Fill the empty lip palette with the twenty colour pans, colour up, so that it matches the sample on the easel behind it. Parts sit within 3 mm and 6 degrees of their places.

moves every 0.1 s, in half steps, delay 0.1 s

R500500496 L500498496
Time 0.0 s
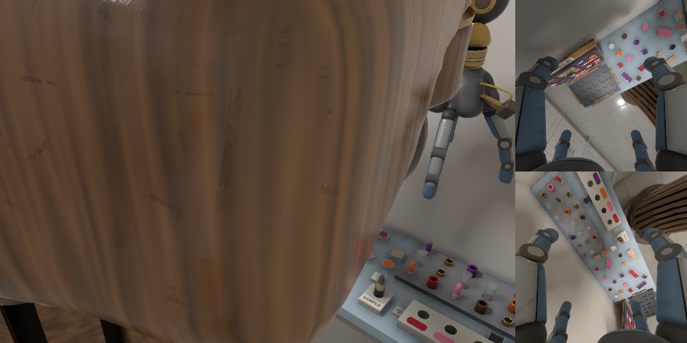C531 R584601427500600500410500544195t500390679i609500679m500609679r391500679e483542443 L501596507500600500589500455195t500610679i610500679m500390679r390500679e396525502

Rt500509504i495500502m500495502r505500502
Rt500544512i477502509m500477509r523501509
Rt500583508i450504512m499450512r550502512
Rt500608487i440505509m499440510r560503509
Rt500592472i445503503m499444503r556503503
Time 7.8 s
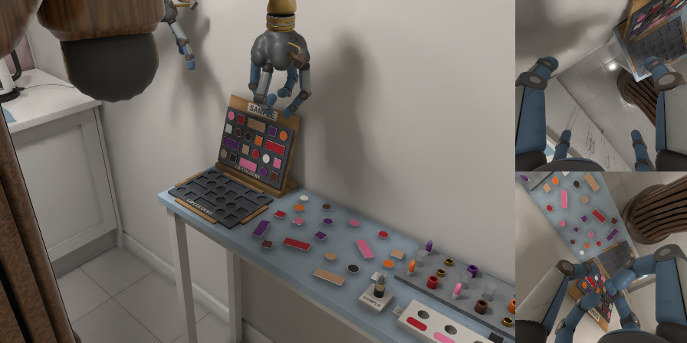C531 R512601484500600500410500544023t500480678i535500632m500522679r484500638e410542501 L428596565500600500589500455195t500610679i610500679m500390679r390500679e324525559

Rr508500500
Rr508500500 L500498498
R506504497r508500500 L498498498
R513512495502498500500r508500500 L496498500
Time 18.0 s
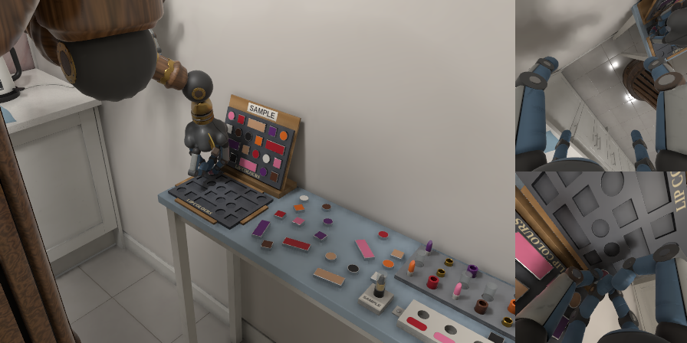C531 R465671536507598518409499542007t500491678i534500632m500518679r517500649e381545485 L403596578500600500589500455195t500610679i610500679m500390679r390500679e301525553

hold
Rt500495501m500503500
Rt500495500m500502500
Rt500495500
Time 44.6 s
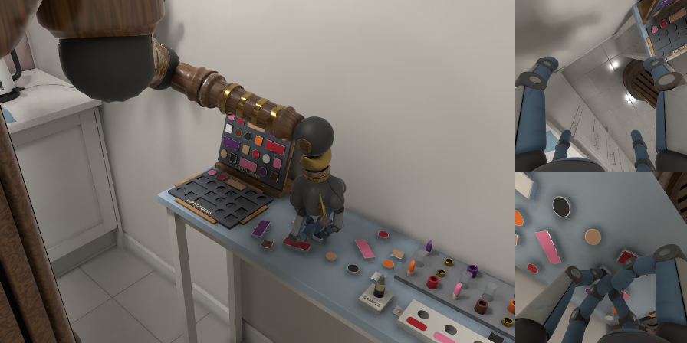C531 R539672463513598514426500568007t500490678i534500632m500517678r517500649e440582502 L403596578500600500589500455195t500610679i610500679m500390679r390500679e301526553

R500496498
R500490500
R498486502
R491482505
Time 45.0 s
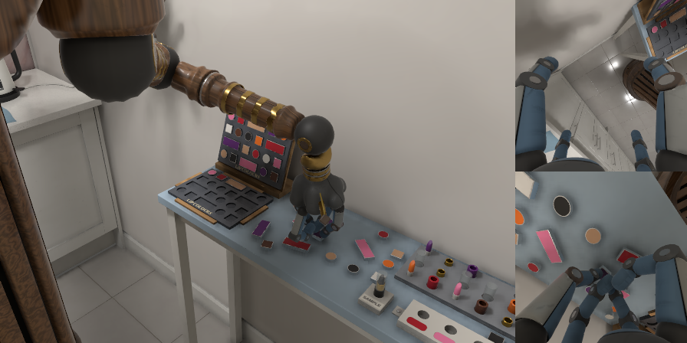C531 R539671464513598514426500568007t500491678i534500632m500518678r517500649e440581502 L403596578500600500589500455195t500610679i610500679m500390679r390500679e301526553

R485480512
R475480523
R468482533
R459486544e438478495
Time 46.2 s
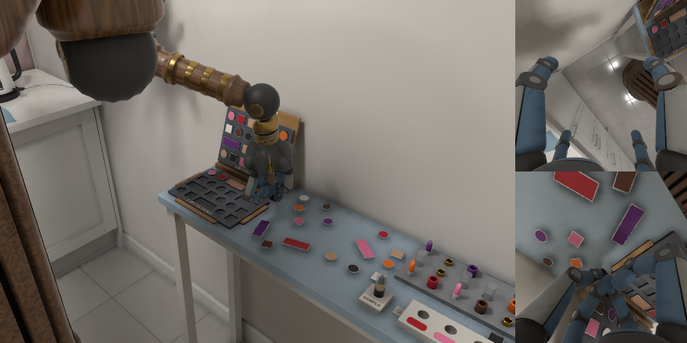C531 R509665494512598514425500567007t500491678i534500632m500518678r517500649e403562497 L402596578500600500589500455195t500610679i610500679m500390679r390500679e301526553

R452502549
R461506538
R471508529
R482508518
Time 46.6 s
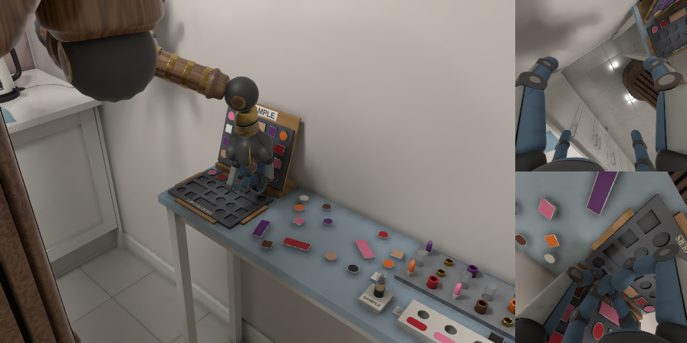C531 R498665506513598514425500566007t500491678i534500632m500518678r517500649e393557492 L402596578500600500589500455195t500610679i610500679m500390679r390500679e301526553

R491508511
R496506504
R498504500
hold
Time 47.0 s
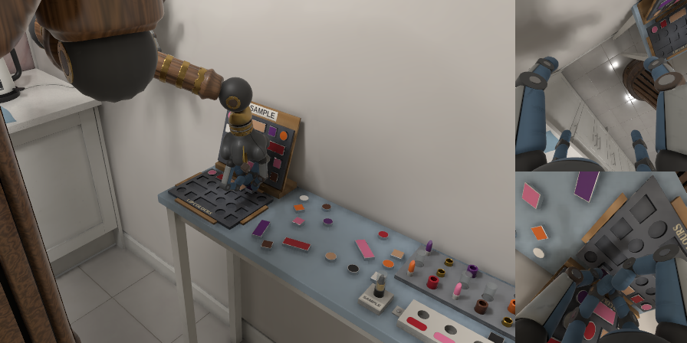C531 R495667509512598514425500566007t500491678i534500632m500518678r517500649e391557491 L403596578500600500589500455195t500610679i610500679m500390679r390500679e301526553

hold
hold
R500502496
R501506494
R501510494
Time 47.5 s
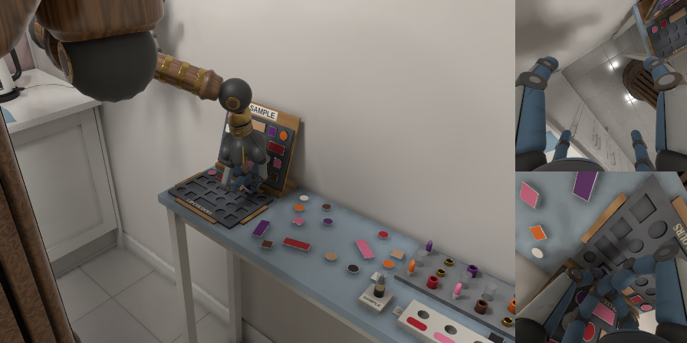C531 R495668509512598514425500566007t500491678i534500632m500518678r517500649e391557491 L402596578500600500589500455195t500610679i610500679m500390679r390500679e301526553

R500510496
R500510498
R500508498e500514498
hold
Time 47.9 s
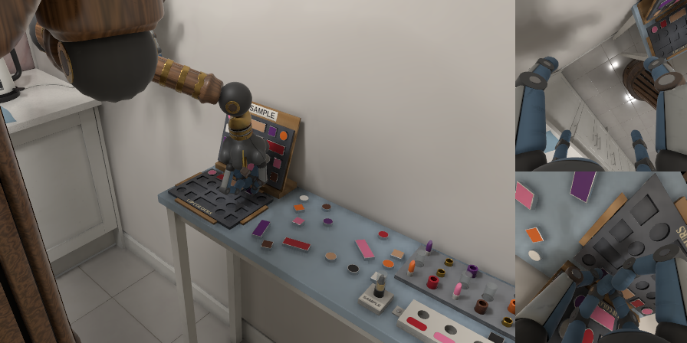C531 R495670509512598514425500566007t500491678i534500632m500518678r517500649e391559491 L403596578500600500589500455195t500610679i610500679m500390679r390500679e301526553

hold
hold
R502500496t500496500m500503500
hold
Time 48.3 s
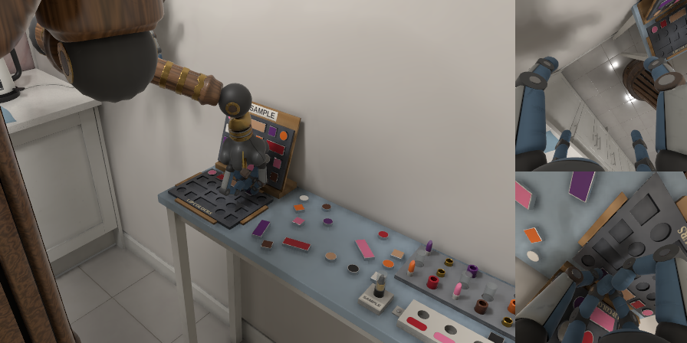C531 R495671509512598514425500566007t500491678i534500632m500518678r517500649e391560490 L403596578500600500589500455195t500610679i610500679m500390679r390500679e301526553

Rt500495500
Rt500495500m500503500
Rt500495500m500503500
Rt500495500m500502501
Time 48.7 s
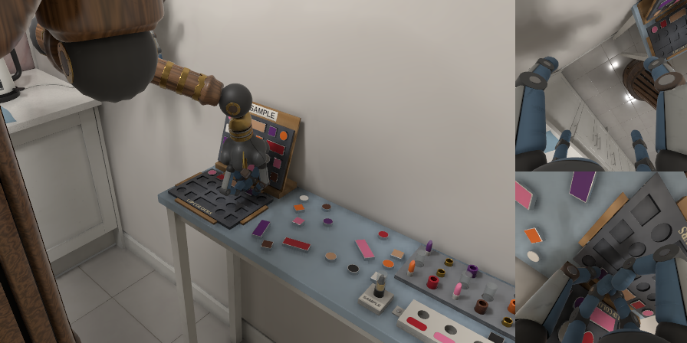C531 R495671509512598514425500566016t500485678i534500632m500521678r517500649e391561490 L403596578500600500589500455195t500610679i610500679m500390679r390500679e301526553

Rt500494501
hold
hold
R502492496
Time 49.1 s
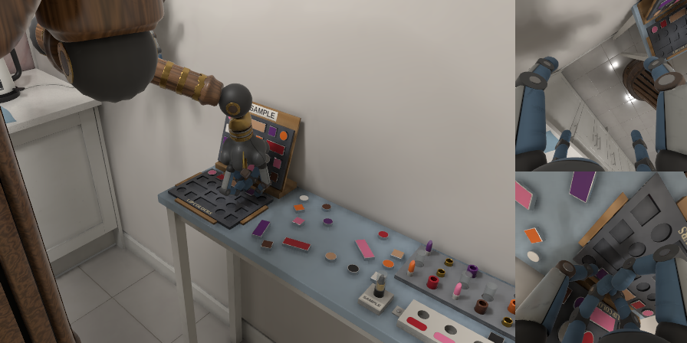C531 R495671509512598514425500566025t500478679i534500632m500523679r517500649e391561490 L403596578500600500589500455195t500610679i610500679m500390679r390500679e301526553

R505482494
R514474485500504500500
R525470475500508500500
R540470464500512502500
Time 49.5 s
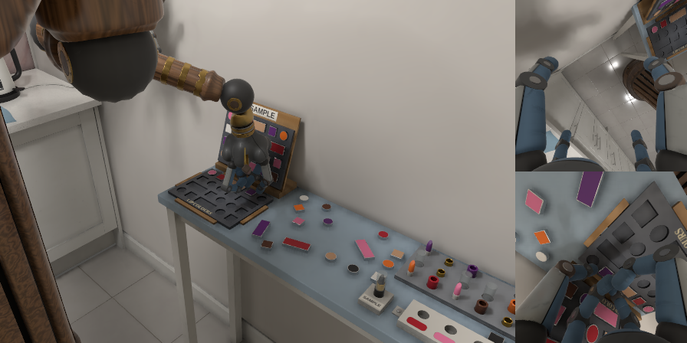C531 R497667507513598514426500567025t500478679i534500632m500523679r517500649e392559491 L402596578500600500589500455195t500610679i610500679m500390679r390500679e301526553

R554476454500514502500
R565482439498518502500
R574488432498520502500
R578494430498522502500
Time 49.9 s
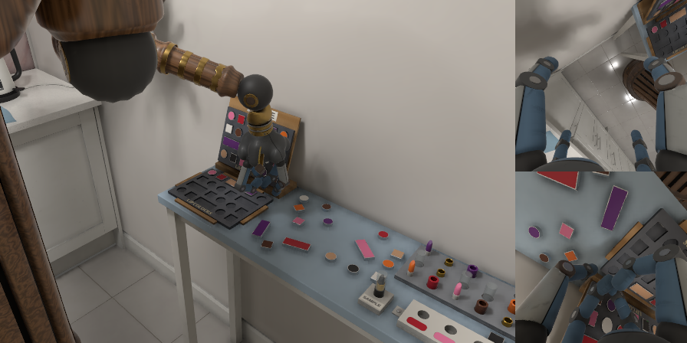C531 R510662496513598511435500576025t500478679i534500632m500523679r517500649e402557497 L403596578500600500589500455195t500610679i610500679m500390679r390500679e301526553

R576498430498522502500
R576500430500522502500
R576500430500522502500e594524521
R576500430498522502500
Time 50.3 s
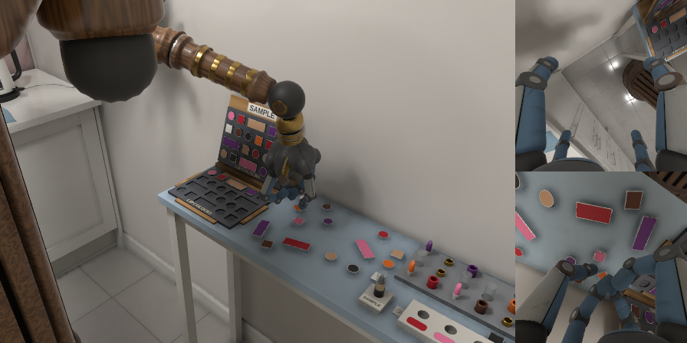C531 R527661481513599508449499586025t500478679i534500632m500523679r517500649e421559504 L403596578500600500589500455195t500610679i610500679m500390679r390500679e301526553

R576498430498522502500
R576498430500522500500
R576500430500522500500
R578500430498522502500
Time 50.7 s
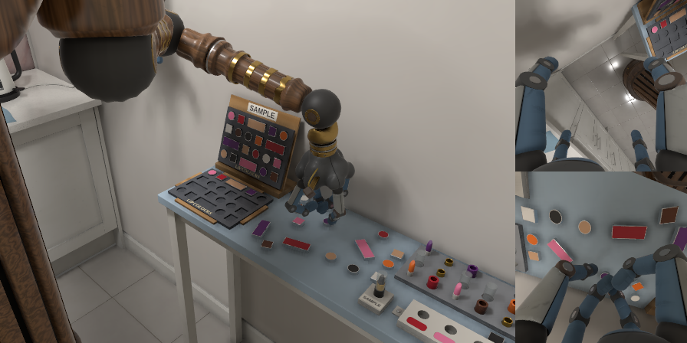C531 R544661466513599505464499593025t500478679i534500632m500523679r517500649e444563507 L403596578500600500589500455195t500610679i610500679m500390679r390500679e301526553

R578498430498520502500
R576500430500520502500
R574500432500522502500e597516481
R567502439500520500500
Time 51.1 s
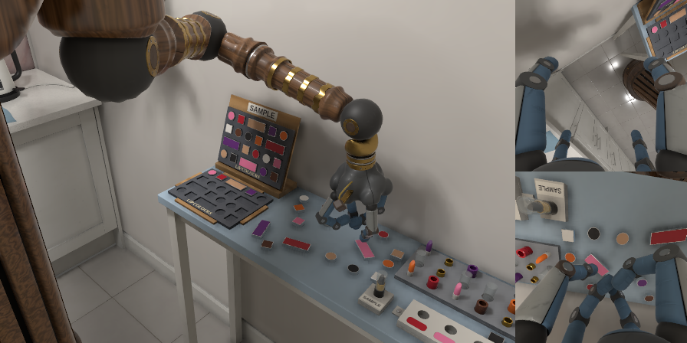C531 R562661451511599503480500598025t500478679i534500632m500523679r517500649e468565506 L403596578500600500589500455195t500610679i610500679m500390679r390500679e301526553

R556504448500516500500
R543506461500512500500
R529510473500508500500
R514510483
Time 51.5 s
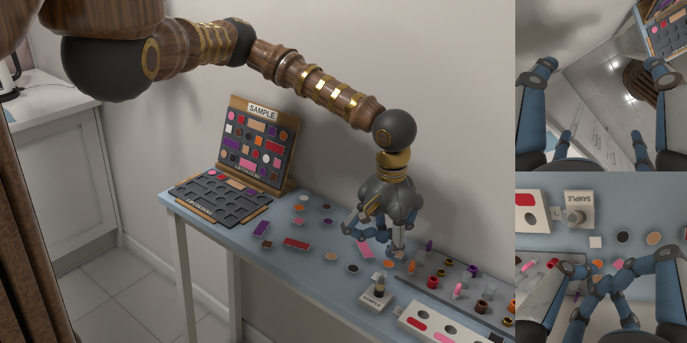C531 R574663441510599501491500600025t500478679i534500632m500523679r517500649e485567501 L403596578500600500589500455195t500610679i610500679m500390679r390500679e301526553

R505508493500502498500
hold
R500500498
hold
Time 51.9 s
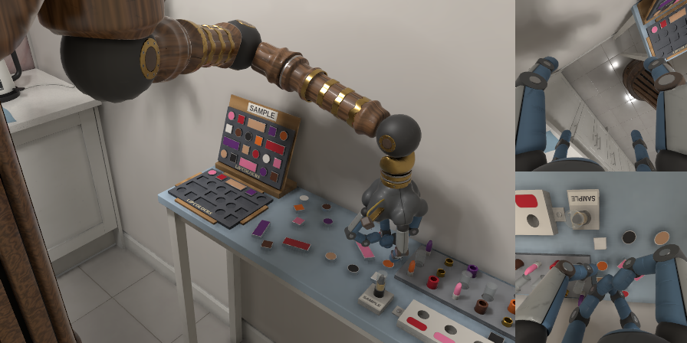C531 R575664440511599501493500600025t500478679i534500632m500523679r517500649e488568500 L403596578500600500589500455195t500610679i610500679m500390679r390500679e301526553

hold
R498510496
R498522496
R500528498
R500528498
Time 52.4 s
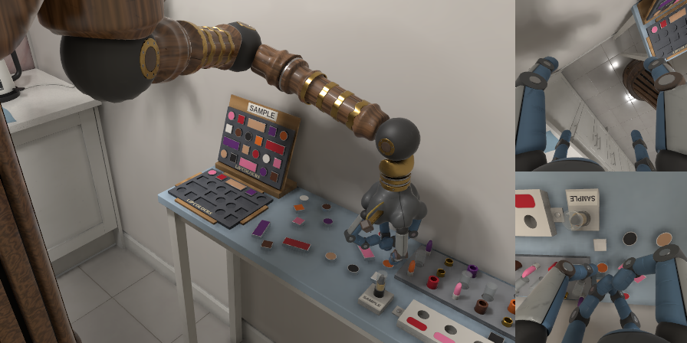C531 R575667439511599501493500600025t500478679i534500632m500523679r517500649e488570499 L403596578500600500589500455195t500610679i610500679m500390679r390500679e301526553

R500522498
R500512498500500500500
R498506498
hold
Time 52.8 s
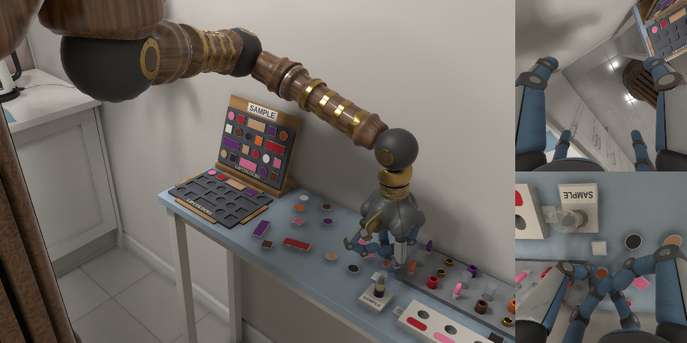C531 R575672439511599501493500600025t500478679i534500632m500523679r517500649e488572499 L403596578500600500589500455195t500610679i610500679m500390679r390500679e301526553

hold
hold
Rt500506499m500496499
Rm500494498
Rt500506499
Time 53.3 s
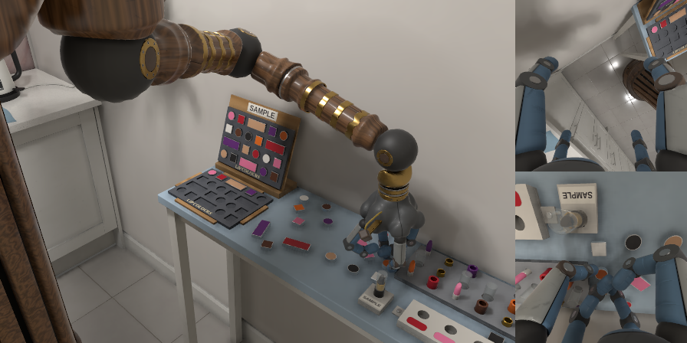C531 R575672439511599501493500600020t500481679i534500632m500521678r517500649e488572499 L403596578500600500589500455195t500610679i610500679m500390679r390500679e301526553

Rt500506499m500494498
Rt500506499m500494498
Rt500506499m500495498
Rt500506499
